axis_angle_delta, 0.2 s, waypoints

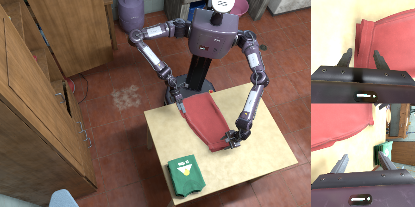R 529 -95 937, 57 52 -64, 57 31 76, 80. L 668 229 840, 6 -31 -95, -87 -48 10, 57. Base. Camera 1326 -159 2505, -46 -7 -89, -21 98 3

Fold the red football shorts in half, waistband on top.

right position: 0.0 0.0 0.0
left position: 0.0 -0.1 -1.6; rotation: 0.84 0.55 -0.03 0.7
base: 0.0 0.0 0.0
